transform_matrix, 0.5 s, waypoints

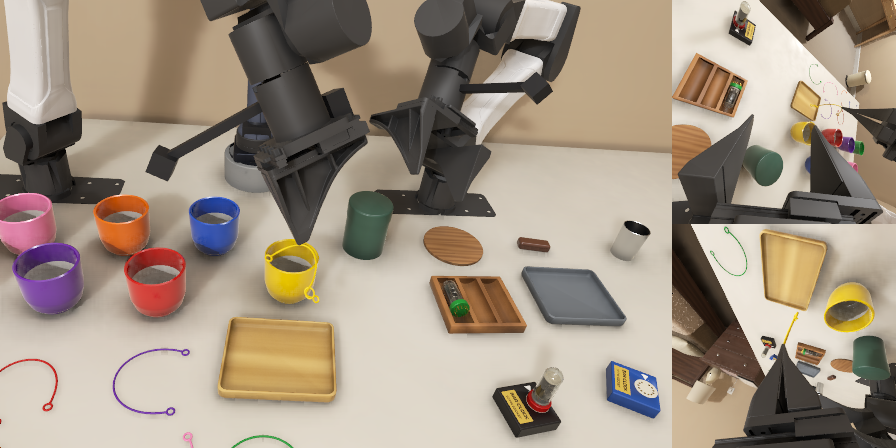R 341 40 147, 31 44 -84, -89 -18 -42, 0. L 249 211 161, 66 -32 -68, 10 -86 51, 75. Camera 738 -11 455, -79 17 -59, 12 98 13
right matrix: 0.333 -0.891 0.309 0.341 -0.879 -0.175 0.443 0.040 -0.340 -0.420 -0.842 0.147; gripper: 0.000
left matrix: 0.748 0.105 0.655 0.249 0.404 -0.856 -0.324 0.211 0.527 0.507 -0.682 0.161; gripper: 0.075

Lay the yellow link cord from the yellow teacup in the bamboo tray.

right matrix: 0.123 -0.936 0.329 0.364 -0.943 -0.007 0.332 0.034 -0.308 -0.351 -0.884 0.116
left matrix: 0.748 0.104 0.655 0.249 0.403 -0.856 -0.324 0.211 0.527 0.507 -0.682 0.161
